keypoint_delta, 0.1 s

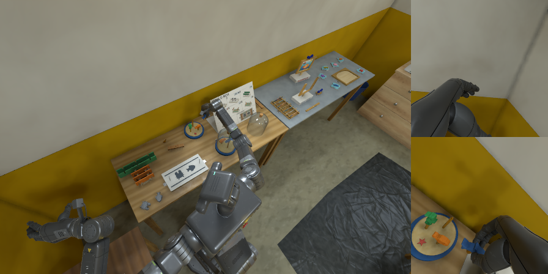R 37 1147 981, 5 100 3, -56 1 83, 11, tips 15 32 124, 23 58 125, 6 58 126, -10 42 56, -22 42 51. L -528 753 165, -66 50 56, 73 25 63, 96, tips 15 12 123, 21 -106 124, 4 -106 125, -13 -107 122, -28 -104 102. Base. Camera 2139, 2 83 56, 100 -3 0

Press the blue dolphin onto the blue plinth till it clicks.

R454511513494500510506499491t502514496i500493498m499493497r500500500l500500500 L500500500500500500500500500
